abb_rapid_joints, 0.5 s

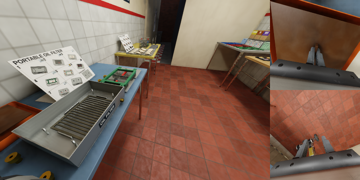R joints 108 78 -94 109 -82 101 -131, 380 -373 144, 0 1 -100, -29 -96 -1, 46. L joints 84 122 -87 79 -87 89 48, 104 699 71, -1 0 -100, -100 -2 1, 6. Torso joints 416. Base. Head 19 36. Camera 123 29 405, 77 26 -58, 32 -95 0
T_ROB_R: MoveAbsJ [107.8,77.5,-94.1,109.0,-81.6,101.0,-130.7], vmax, fine, tool0;
T_ROB_R: g_MoveTo 45.8;
T_ROB_L: MoveAbsJ [83.5,122.0,-86.9,78.6,-86.7,88.5,47.6], vmax, fine, tool0;
T_ROB_L: g_MoveTo 5.6;
Set_torso [415.7];
Set_base [0.0,0.0,0.0];
Set_head [18.9,35.5];

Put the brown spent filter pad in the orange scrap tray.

T_ROB_R: MoveAbsJ [107.9,77.5,-94.0,108.9,-81.5,101.2,-130.7], vmax, fine, tool0;
T_ROB_L: MoveAbsJ [85.4,121.7,-95.5,78.6,-86.2,81.5,47.5], vmax, fine, tool0;
T_ROB_L: g_MoveTo 0.0;
Set_torso [414.4];
